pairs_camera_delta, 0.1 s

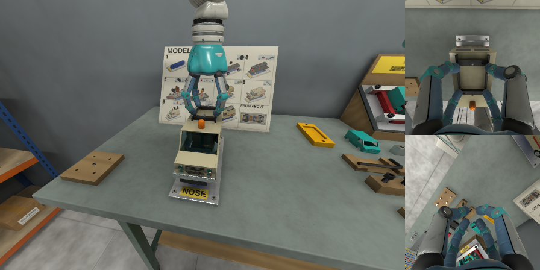R 279 -99 155, 0 85 53, 25 -52 82, 20, tips 0 -17 123, 17 0 123, 0 17 123, -16 0 123. L 10 -69 329, 0 84 54, 82 -31 48, 60, tips 0 37 123, 37 0 123, 0 -37 122, -36 0 122. Base. Head 1 32. Camera 251, 0 -85 -53

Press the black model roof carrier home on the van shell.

R: position x=+0 y=+0 z=+1 rotation rx=-0.1 ry=+0.0 rz=+0.0 grip=+1 thumb thumb_x=+0 thumb_y=+0 thumb_z=+0 index index_x=-1 index_y=+0 index_z=+0 middle middle_x=+0 middle_y=+0 middle_z=+0 ring ring_x=+0 ring_y=+0 ring_z=+0 | L: position x=+0 y=+15 z=+9 rotation rx=-0.3 ry=+0.0 rz=+0.1 thumb thumb_x=+0 thumb_y=+0 thumb_z=+0 index index_x=+0 index_y=+0 index_z=+1 middle middle_x=+0 middle_y=+0 middle_z=+1 ring ring_x=+0 ring_y=+0 ring_z=+1 | base forward=+0 left=+0 turn_left=+0.0 | head pan=-0.1 tilt=+0.0
